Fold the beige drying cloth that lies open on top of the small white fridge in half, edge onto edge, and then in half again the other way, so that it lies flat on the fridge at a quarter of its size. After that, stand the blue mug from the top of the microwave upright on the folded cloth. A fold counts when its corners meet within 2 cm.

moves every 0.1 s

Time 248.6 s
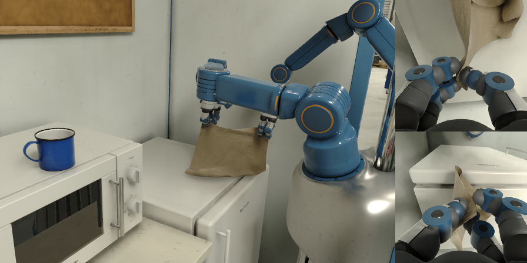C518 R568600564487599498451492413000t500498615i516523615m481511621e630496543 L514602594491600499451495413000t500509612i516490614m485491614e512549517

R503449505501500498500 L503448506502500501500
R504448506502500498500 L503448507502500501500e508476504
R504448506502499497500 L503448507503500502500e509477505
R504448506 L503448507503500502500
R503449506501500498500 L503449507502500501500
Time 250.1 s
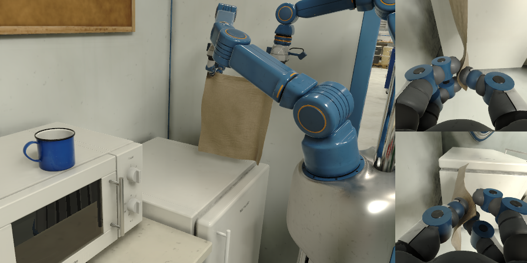C518 R571550570494600504451500413000t500498615i516523615m481511621e641483531 L516552601486599508451500413000t500509612i516490614m484491614e524522523

hold
hold
hold
hold
hold
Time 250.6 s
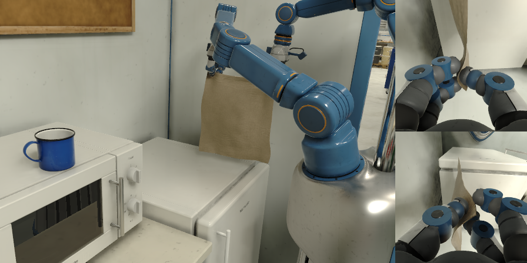C518 R571550570494600504451500413000t500498615i516523615m481511621e641483531 L516552601486599508451500413000t500509612i516490614m484491614e524522523

hold
hold
hold
hold
hold
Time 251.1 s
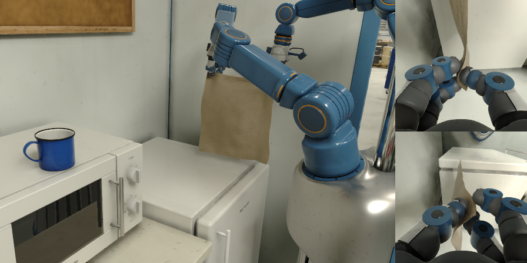C518 R571550570494600504451500413000t500498615i516523615m481511621e641483531 L516552601486599508451500413000t500509612i516490614m484491614e524522523

hold
hold
hold
hold
hold
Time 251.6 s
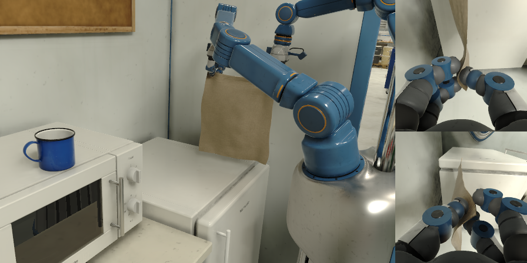C518 R571550570494600504451500413000t500498615i516523615m481511621e641483531 L516552601486599508451500413000t500509612i516490614m484491614e524522523

hold
hold
hold
hold
hold
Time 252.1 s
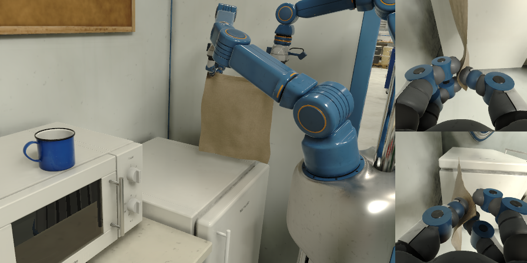C518 R571550570494600504451500413000t500498615i516523615m481511621e641483531 L516552601486599508451500413000t500509612i516490614m484491614e524522523

hold
hold
hold
hold
hold
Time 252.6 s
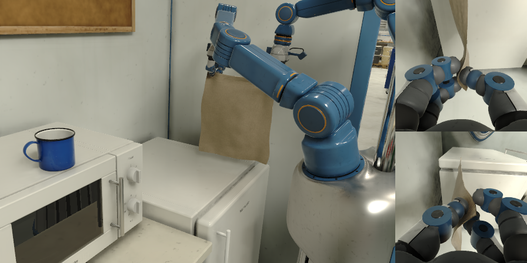C518 R571550570494600504451500413000t500498615i516523615m481511621e641483531 L516552601486599508451500413000t500509612i516490614m484491614e524522523

hold
hold
hold
hold
hold
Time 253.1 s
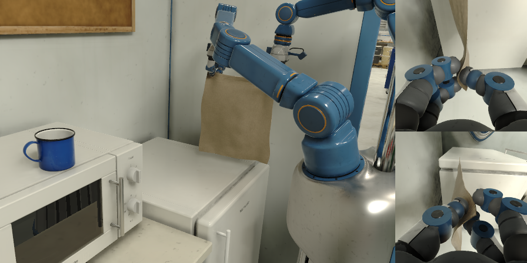C518 R571550570494600504451500413000t500498615i516523615m481511621e641483531 L516552601486599508451500413000t500509612i516490614m484491614e524522523

hold
hold
R502507500 L502507499500500499500
R504515500 L505516499
R504520498 L504520497499500499500
R501520495 L501520494499500499500
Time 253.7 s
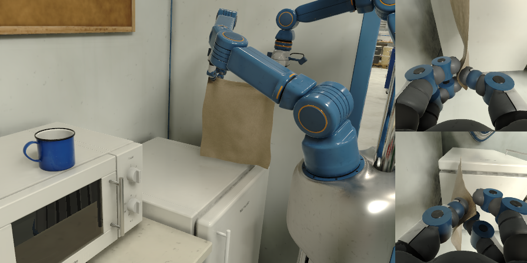C518 R572554570494600504451500413000t500498615i516523615m481511621e642483532 L518556600487599508451500413000t500509612i516490614m484491614e522525522

R496519489 L496519489
R491518484 L491518484500500499500
R489518481 L489517481
R489518481 L489517481499500499500
R489519481 L488518481499500499500e483511483
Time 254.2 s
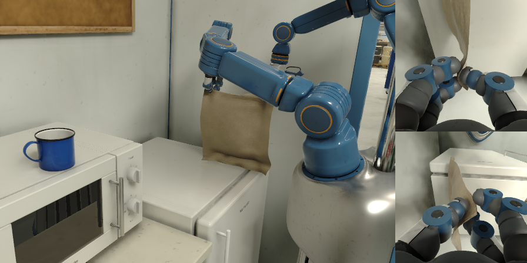C518 R568565563494600504451500413000t500498615i516523615m481511621e638484531 L514567593488599507451500413000t500509612i516490614m484491614e513529513

R488520480 L488520480
R487522478 L487523478500500499500
R487523476 L486524477499500499500
R487524477499500499500 L486524477499500499500
R486524478 L486524477499500499500
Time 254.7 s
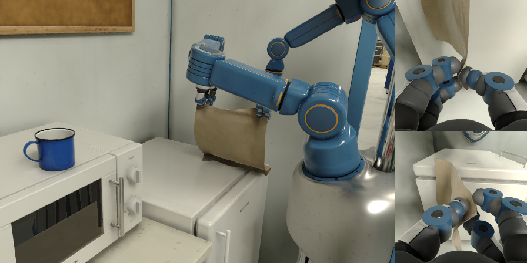C518 R562577551494600504451500413000t500498615i516523615m481511621e629487529 L508579581489599506451500413000t500509612i516490614m484491614e504534500

R486524478 L486524477
R486524476 L486524477500500499500
R487524476 L486523477500500499500e489514477
R487524477 L486523477499500499500
R487524478 L487524478
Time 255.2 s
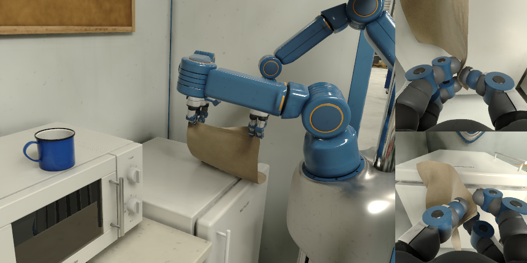C518 R554592537495600503451500413000t500498615i516523615m481511621e618492526 L500594567491600505451500413000t500509612i516490614m484491614e499540487

R487524477 L486524478499500499500
R486523477500500500500 L486524477
R486522478 L487523477
R489519481 L490520481500500499500
R492515486 L492514487
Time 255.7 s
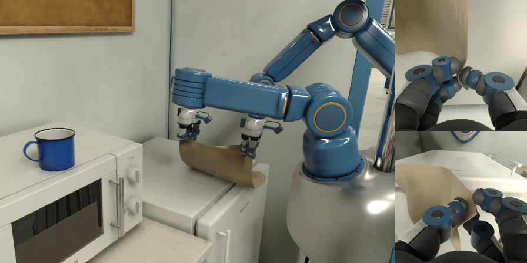C518 R547605525495600503451500413000t500498615i516523615m481511621e607498521 L493607555493600504451500413000t500509612i516490614m484491614e496545476

R497508493 L496507493
hold
hold
R500499500
hold
hold
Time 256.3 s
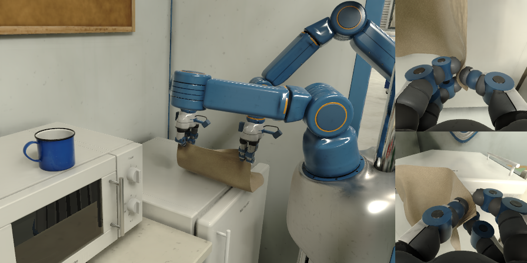C518 R546607523495600503451500413000t500498615i516523615m481511621e605500520 L492609553493600504451500413000t500509612i516490614m484491614e496546474

hold
hold
R496503492 L495503492e499504494
R491507484e488506488 L490507484e498506485
R487509479e486507485 L488509479500500499500
R487508478 L487508478
